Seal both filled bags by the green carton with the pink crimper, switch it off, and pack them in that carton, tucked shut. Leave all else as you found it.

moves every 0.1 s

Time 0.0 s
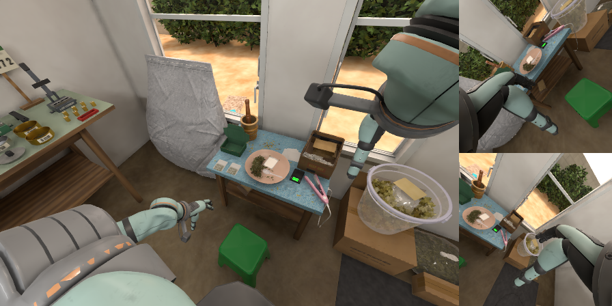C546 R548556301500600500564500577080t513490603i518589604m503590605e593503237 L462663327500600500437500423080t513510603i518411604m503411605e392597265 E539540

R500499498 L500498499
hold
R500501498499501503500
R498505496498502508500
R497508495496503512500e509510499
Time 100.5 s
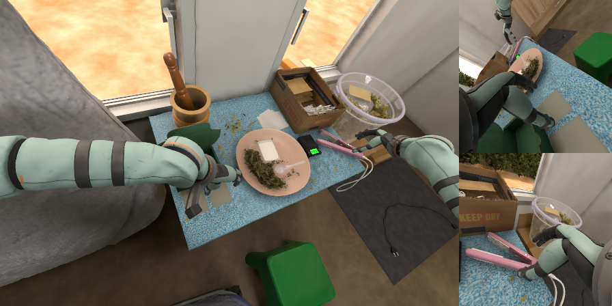C558 R632618341465591522553500585060t513503604i520575605m505576605e631567237 L513617294500600499408500460067t513501605i518421605m504421606e423554266 E483530

hold
Rt500499500i499502500m500495499
Rt500494500i497507500m499481492
Rt500490500i495511499m499465474
Rt500488499i494510498m500468463
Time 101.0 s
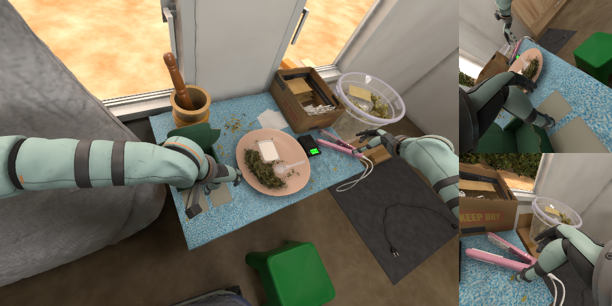C558 R632618341465591522553500585058t512495604i516584605m504547589e631567237 L513617294500600499408500460067t513501605i518421605m504421606e423554266 E483530

Ri496507499m501482470
Rm500495482
Rm501499493
Rm500500496
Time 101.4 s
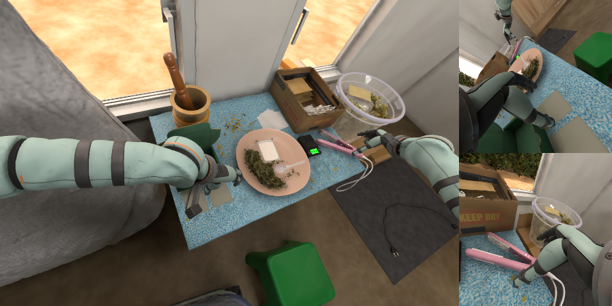C558 R632618341465591522553500585060t512490603i513588604m505537564e631567237 L513617294500600499408500460067t513501605i518421605m504421606e423554266 E483530

R500497499500499499500t500502501i499497501
R499497499500493496500t500508501i499492501
R498497500500487493500t500512501i500488501
R498496501500484492500t500511501i500488500
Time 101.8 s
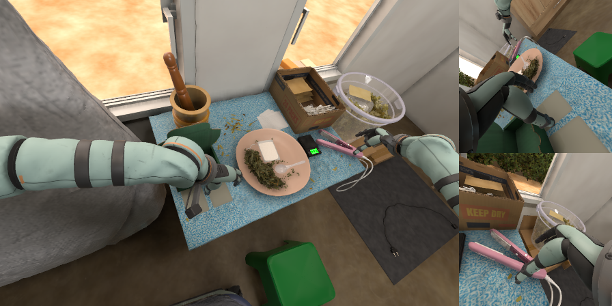C558 R632618341468593518544497590050t512495604i512579606m505537562e631566238 L513617294500600499408500460067t513501605i518421605m504421606e423554266 E483530

R498496501500484491500t500509500i500490499
R498497500499484491500t500505499i500496500
R497497500499484491500t500503498i500496500
R498496500500484491500t500500499i500498500
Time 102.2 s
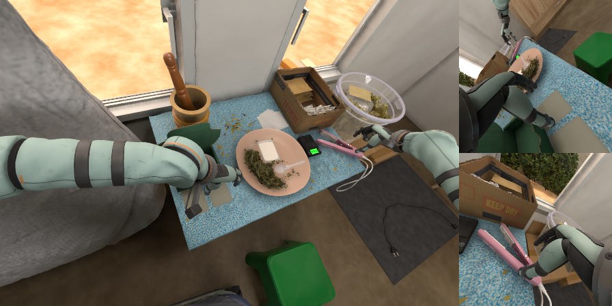C558 R632617341479597510517494598035t513506605i512570605m505537562e631565241 L513617294500600499408500460067t513501605i518421605m504421606e423554266 E483530

R498496500500484491500t500502500i500492499m500500499
R497496501499484491500i500499500m500499500
R497497500499484491500t500503500i500499500
R497496500499484491500t501510500i501494500m500500499
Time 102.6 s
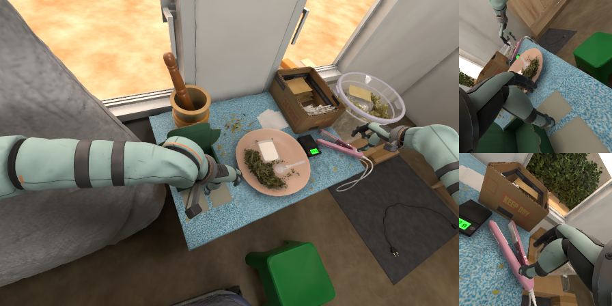C558 R631617342491599505491494599031t513508605i512567605m505536562e630565244 L513617294500600499408500460067t513501605i518421605m504421606e423554266 E483530

R498497500499484491500t500501500i500501500m500501500
R498497500500484492500t500501500i500503500
R497497500500484492500m500500501
R497497500499484491500
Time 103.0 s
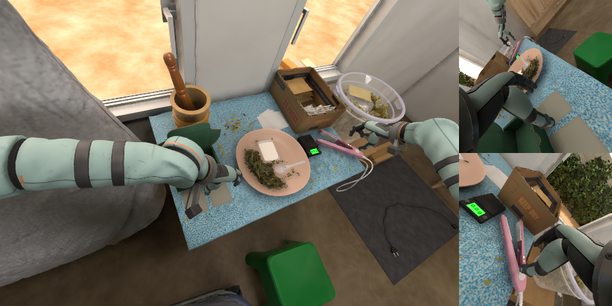C558 R631616342503600503466498594029t513510605i513568605m505537562e629566247 L513617294500600499408500460067t513501605i518421605m504421606e423554266 E483530

R497496500499484491500
R498496499499484491500
R498497499500484491500
R497497499500484491500
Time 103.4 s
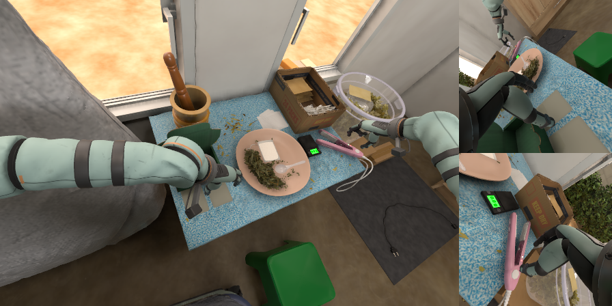C558 R630616342516599505443506582029t513510605i513568605m505537563e628565250 L513617294500600499408500460067t513501605i518421605m504421606e423554266 E483530

R497497500499484491500
R498497500499484491500
R498497499499484491500
R497496499500484491500
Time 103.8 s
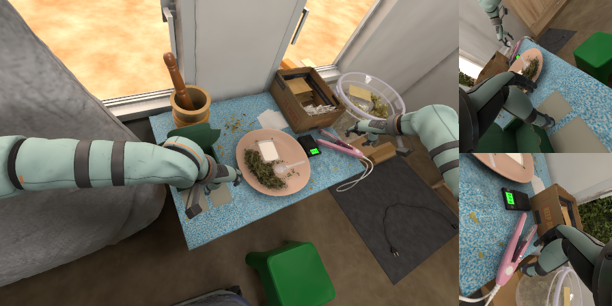C558 R630615343528595509426516566029t513510605i513568605m505537563e626564253 L513617294500600499408500460067t513501605i518421605m504421606e423554266 E483530

R497497499500484491500
R498498499499485491500
R498497499499485492500
R498497499499484492500
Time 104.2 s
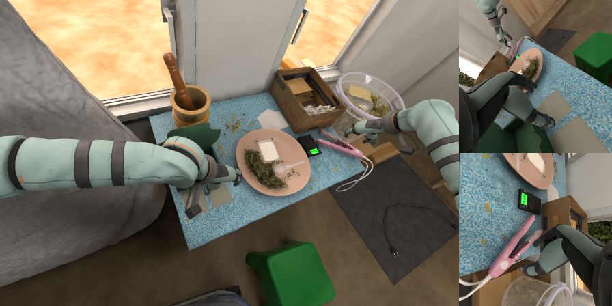C558 R629615343538591516415527546029t513510605i513568605m505537563e626564255 L513617294500600499408500460067t513501605i518421605m504421606e423554266 E483530

R498497499500485492500
R498497498500491495500
R499498498500497498500
hold
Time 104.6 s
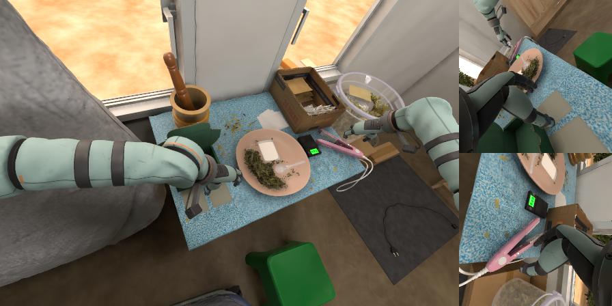C558 R629615344541589521412533535029t513510605i513568605m505537563e625563256 L513617294500600499408500460067t513501605i518421605m504421606e423554266 E483530

hold
R500511498500498500500t500501500i500499500
R500522497499495499500
R500521498499498499500
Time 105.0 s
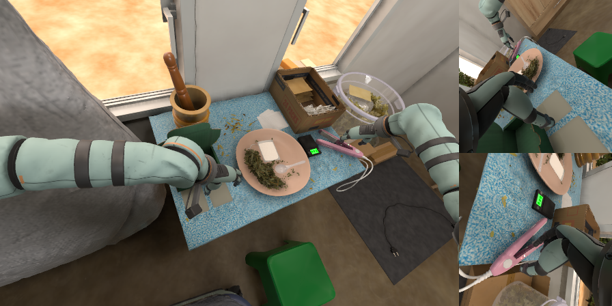C558 R629622343541589521411534531028t513511605i513567605m505537563e624566257 L513617294500600499408500460067t513501605i518421605m504421606e423554266 E483530

R500515500500502500500
R500508500500505500500
R499504500500506499500
R500504500501505499500
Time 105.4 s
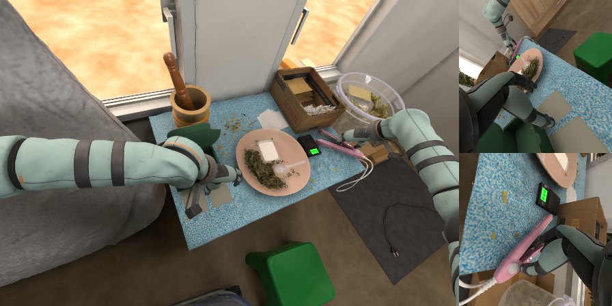C558 R629626344543588518414534538028t513511605i513567605m505537563e622569258 L513617294500600499408500460067t513501605i518421605m504421606e423554266 E483530

R500505499
R500503499
hold
R500502499t502502500
Rt502503500
